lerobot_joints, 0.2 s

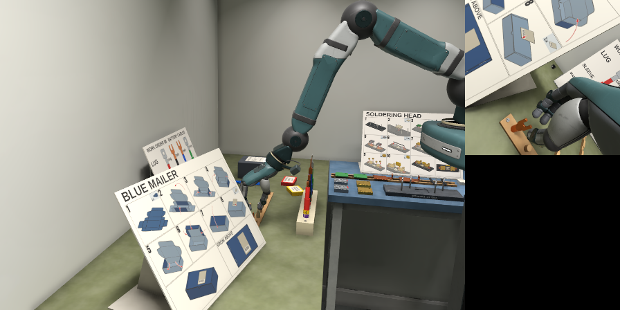R joints 6 54 106 -18 -9, 623 -47 899, 0 -10 -100, 100 3 0, 17, tips 15 31 124, 24 62 125, 6 63 125. Torso joints 778. Base. Camera 657 1064 1339, 3 -97 -25, -100 -3 0
{"j1.pos": 5.7, "j2.pos": 54.2, "j3.pos": 106.1, "j4.pos": -17.6, "j5.pos": -9.2, "grip.pos": 18, "thumb_x.pos": 15.3, "thumb_y.pos": 30.7, "thumb_z.pos": 124.4, "index_x.pos": 24.1, "index_y.pos": 62.3, "index_z.pos": 125.0, "middle_x.pos": 6.2, "middle_y.pos": 63.0, "middle_z.pos": 125.5, "t1.pos": 777.7, "forward.pos": 0.0, "left.pos": 0.0, "turn_left.pos": 0.0}

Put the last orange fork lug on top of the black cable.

{"j1.pos": 5.2, "j2.pos": 57.1, "j3.pos": 104.0, "j4.pos": -18.4, "j5.pos": -9.0, "grip.pos": 9, "thumb_x.pos": 15.3, "thumb_y.pos": 35.7, "thumb_z.pos": 124.4, "index_x.pos": 24.2, "index_y.pos": 58.3, "index_z.pos": 125.0, "middle_x.pos": 6.2, "middle_y.pos": 58.0, "middle_z.pos": 125.5, "t1.pos": 777.6, "forward.pos": 0.0, "left.pos": 0.0, "turn_left.pos": 0.0}
